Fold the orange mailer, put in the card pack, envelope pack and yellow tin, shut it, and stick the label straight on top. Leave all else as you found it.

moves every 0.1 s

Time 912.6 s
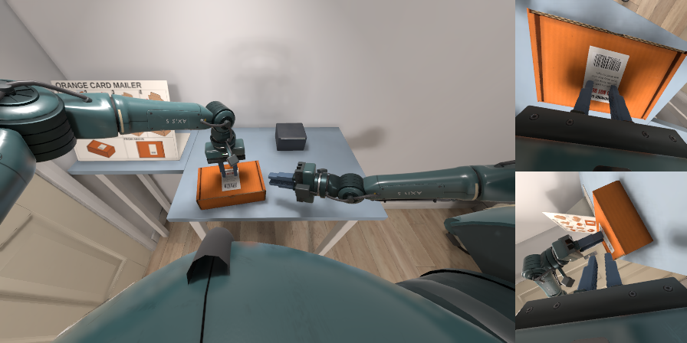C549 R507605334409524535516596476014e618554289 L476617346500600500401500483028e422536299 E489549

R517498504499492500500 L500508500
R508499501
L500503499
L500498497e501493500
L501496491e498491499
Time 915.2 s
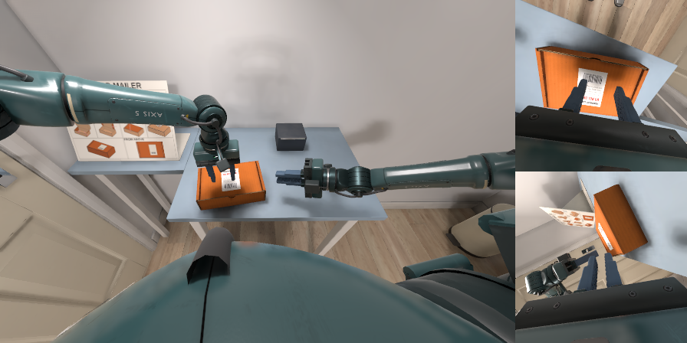C549 R513605335407524527518596477014e618548290 L471606333499600501401499490052e411525294 E489549

L454477491500514500500
L453480490499514500500
L454481490499514500500
L460484491500512500500e471492474
L469488493500509500500
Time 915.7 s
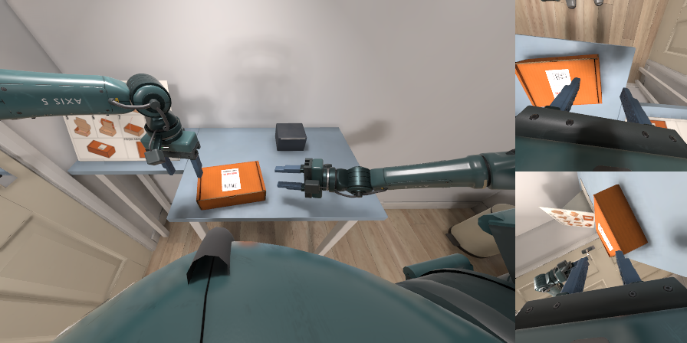C549 R513605335407524527518596477050e618548291 L448595328500600501401500514070e392520280 E489549

L483493497
L495498499
hold
hold
L500500500
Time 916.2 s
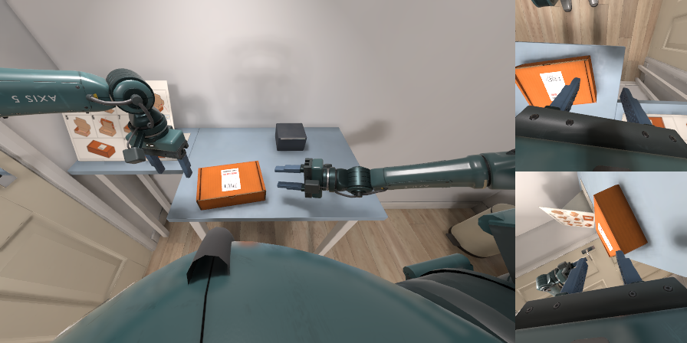C549 R513605335407524527518596477050e618548290 L443593327500600501402500518070e389519277 E489549

hold
hold
hold
hold
hold
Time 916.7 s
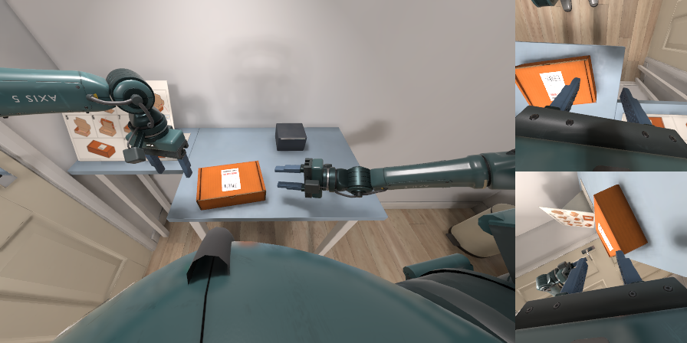C549 R513605335407524527518596477050e618548290 L443593327500600501402500518070e389519277 E489549

hold
hold
hold
hold
hold
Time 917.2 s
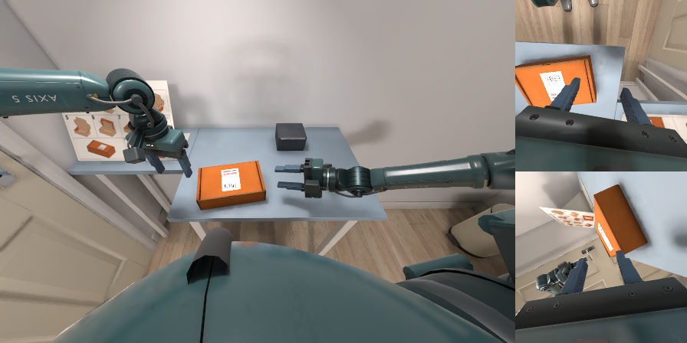C549 R513605335407524527518596477050e618548290 L443593327500600501402500518070e389519277 E489549

done
